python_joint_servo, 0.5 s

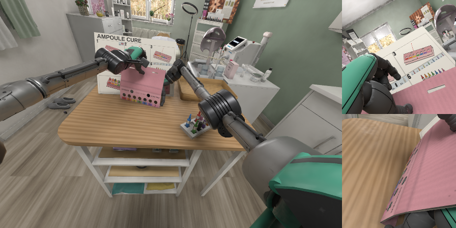R joints 86 24 -29 26 78 -94 -47, 657 -253 837, -35 27 -90, 64 77 -2, 48, tips 13 4 123, 15 90 124, 6 43 74, -10 40 66, -22 39 60. L joints 105 -10 -90 38 66 -12 33, 745 -236 996, 44 -52 -73, -61 42 -67, 31, tips 15 -15 124, 15 -79 125, 6 -44 74, -10 -40 66, -21 -39 60. Torso joints 154. Base. Head -30 28. Camera 185 -46 1201, 63 -44 -64, -48 -87 12
right.servo_j([1.505, 0.411, -0.506, 0.455, 1.369, -1.641, -0.818])
right.gripper.move(0.048)
right.move_thumb(0.013, 0.004, 0.123)
right.move_index(0.015, 0.090, 0.124)
right.move_middle(0.006, 0.043, 0.074)
right.move_ring(-0.010, 0.040, 0.066)
right.move_little(-0.022, 0.039, 0.060)
left.servo_j([1.830, -0.170, -1.577, 0.660, 1.160, -0.205, 0.571])
left.gripper.move(0.031)
left.move_thumb(0.015, -0.015, 0.124)
left.move_index(0.015, -0.079, 0.125)
left.move_middle(0.006, -0.044, 0.074)
left.move_ring(-0.010, -0.040, 0.066)
left.move_little(-0.021, -0.039, 0.060)
torso.move(0.154)
base.move(0.000, 0.000, 0.000)
head.move(-0.520, 0.490)

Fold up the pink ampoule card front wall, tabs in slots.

right.servo_j([1.518, 0.396, -0.524, 0.418, 1.350, -1.633, -0.831])
right.gripper.move(0.049)
right.move_thumb(0.015, 0.004, 0.123)
right.move_index(0.013, 0.092, 0.124)
right.move_middle(0.006, 0.044, 0.073)
right.move_little(-0.021, 0.039, 0.060)
left.servo_j([1.704, 0.249, -1.399, 1.393, 0.536, -0.485, 1.055])
left.gripper.move(0.029)
left.move_thumb(0.015, -0.017, 0.124)
left.move_index(0.016, -0.079, 0.125)
left.move_middle(0.006, -0.043, 0.075)
left.move_ring(-0.010, -0.040, 0.065)
